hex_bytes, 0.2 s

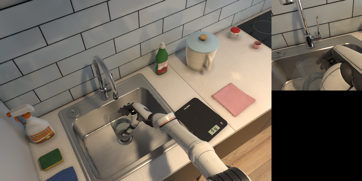R -127 1001 588, -70 70 -9, -13 0 99, 111, tips 20 1 178, 29 138 180, 5 128 178, -18 132 172, -40 133 153. Camera 1895, -5 78 62, 100 6 0

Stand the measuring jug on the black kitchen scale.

8937CE6197A97FF8594C5800800800800800800800800800800800800800800800
